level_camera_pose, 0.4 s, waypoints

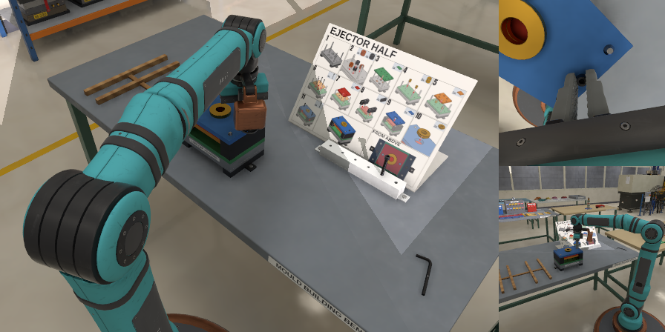R -12 650 844, 0 100 0, 99 0 17, 12. Base. Camera 793, 0 69 72, 100 -1 0
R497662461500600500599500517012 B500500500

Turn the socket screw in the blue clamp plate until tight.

R497662461500600500533500594022
